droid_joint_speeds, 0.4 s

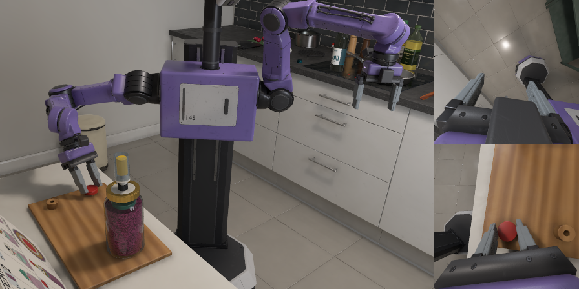R joints 135 110 47 128 69 86 -56, 409 -339 39, 30 40 -87, 80 -60 0, 40. L joints 167 -14 -56 99 51 -103 -24, 343 475 314, 0 0 -100, 0 -100 0, 94. Torso joints 629. Base. Camera 1463 -9 687, -91 3 -42, 1 100 6

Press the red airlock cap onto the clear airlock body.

[0.30, -0.46, 0.15, -0.01, 0.11, 0.10, 0.79, 0.68, 0.00, 0.00, 0.00, 0.00, 0.00, 0.00, 0.00, 0.00, 0.000, 0.000, 0.000, 0.000]
